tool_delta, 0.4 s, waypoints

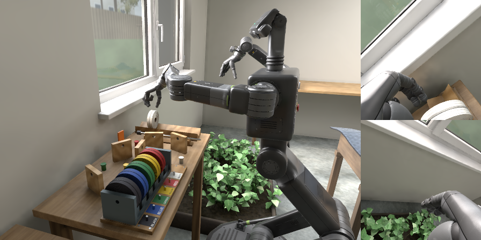R 307 230 1526, 0 100 0, -63 1 78, 96, tips 15 -12 123, 21 106 124, 4 106 125, -13 107 122, -28 104 102. L -152 367 1310, -4 100 -2, 96 4 -29, 35, tips 15 -22 124, 24 -72 126, 6 -72 125, -10 -40 66, -22 -39 59. Base. Camera 534, 0 33 94, 100 -1 0

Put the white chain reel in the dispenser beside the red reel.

R500500500 L501502535500500500501t500500500m500500500r500500499l500500500 B500500500
